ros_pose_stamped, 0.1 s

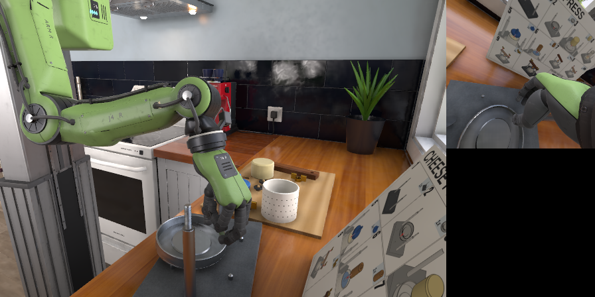R 507 -293 106, -27 7 -96, 81 -52 -26, 29, tips 15 25 124, 23 68 126, 6 69 126, -10 40 66. Base. Camera 587 -691 373, -17 94 -29, 98 18 1
pose: {position: {x: 0.5068, y: -0.2931, z: 0.1060}, orientation: {x: -0.866, y: -0.481, z: 0.101, w: 0.096}}
gripper: {position: 0.0288}
thumb: {thumb_x: 0.0147, thumb_y: 0.0246, thumb_z: 0.1241}
index: {index_x: 0.0235, index_y: 0.0683, index_z: 0.1257}
middle: {middle_x: 0.0060, middle_y: 0.0686, middle_z: 0.1259}
ring: {ring_x: -0.0100, ring_y: 0.0405, ring_z: 0.0658}
base: {forward: 0.0000, left: 0.0000, turn_left: 0.000}

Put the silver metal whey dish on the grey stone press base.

pose: {position: {x: 0.5064, y: -0.2943, z: 0.0938}, orientation: {x: -0.864, y: -0.485, z: 0.100, w: 0.093}}
gripper: {position: 0.0280}
thumb: {thumb_x: 0.0146, thumb_y: 0.0256, thumb_z: 0.1244}
index: {index_x: 0.0235, index_y: 0.0684, index_z: 0.1257}
middle: {middle_x: 0.0061, middle_y: 0.0680, middle_z: 0.1252}
ring: {ring_x: -0.0100, ring_y: 0.0407, ring_z: 0.0657}
